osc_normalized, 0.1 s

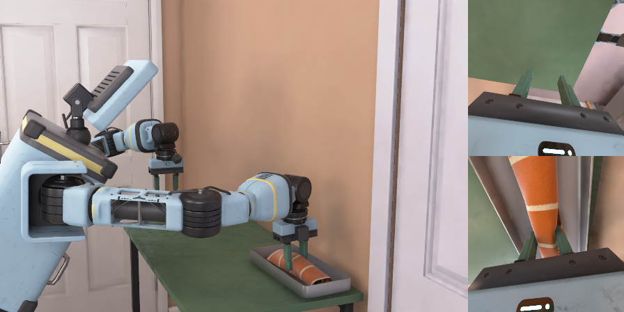R 664 -307 33, 4 0 -100, 99 10 4, 34. L 441 242 122, 0 0 -100, -100 1 0, 50. Base. Camera 1 -1653 579, 34 93 -17, 94 -34 0

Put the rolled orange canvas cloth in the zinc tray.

[-0.012, 0.000, -0.014, -0.001, 0.021, 0.000, 0.06, 0.000, 0.000, 0.000, 0.000, 0.000, 0.000, 0.09, 0.000, 0.000, 0.000]
